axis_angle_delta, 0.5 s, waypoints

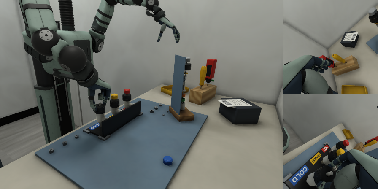R 407 -337 108, 0 1 -100, 25 97 1, 20, tips 12 16 104, 13 61 105, 5 37 55, -9 35 49. L 571 113 319, 0 0 -100, -100 0 0, 81, tips 13 10 103, 18 -89 104, 3 -89 105, -11 -90 102. Base. Camera 691 -817 352, -25 91 -34, 96 27 2

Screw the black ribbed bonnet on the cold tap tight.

right position: 0.0 0.0 0.1; rotation: -0.01 0.01 -1.00 62.1; gripper: 0.5; thumb: 0.2 0.7 -0.1; index: 0.0 -0.6 -0.1; middle: 0.0 0.0 0.0; ring: 0.0 0.0 0.1
left rotation: -0.65 -0.75 0.09 0.1
base: 0.0 0.1 0.0
